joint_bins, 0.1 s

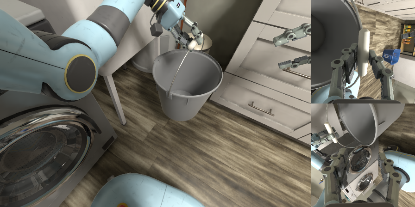R joints 42 13 72 64 -105 23, 570 -170 671, -5 77 -64, -25 -63 -74, 56. L joints 39 -2 74 48 -93 1, 591 54 640, 8 -76 -65, -16 -65 74, 18. Torso joints 238. Head 21 55. Camera 152 26 897, 53 21 -82, 36 -93 0

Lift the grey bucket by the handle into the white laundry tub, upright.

128 128 125 127 128 127 138 128 128 125 128 129 127 21 135 128 128
